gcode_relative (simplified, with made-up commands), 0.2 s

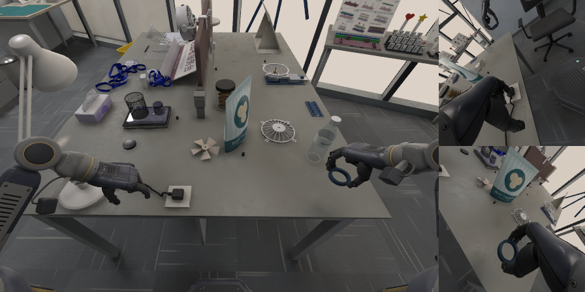R 408 -345 173, 0 0 -100, 91 41 0, 48, tips 15 15 124, 24 79 126, 7 78 125, -11 43 56, -22 42 51. L 358 243 132, -1 0 -100, -22 98 0, 45, tips 15 -4 125, 15 -85 126, 6 -43 75, -10 -40 66, -21 -39 59. Base. Head 0 48. Camera 112 0 624, 67 0 -74, 0 -100 0

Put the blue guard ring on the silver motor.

T1 G91 G1 X-0.4 Y0.0 Z0.2 A0.0 B0.0 C0.0 S33.4
T2 G91 G1 X39.0 Y-25.3 Z-1.7 A0.0 B0.2 C5.5 S37.0
T2 M100 (thumb) 0.2 -7.0 -0.3
T2 M100 (index) 0.8 6.8 0.2
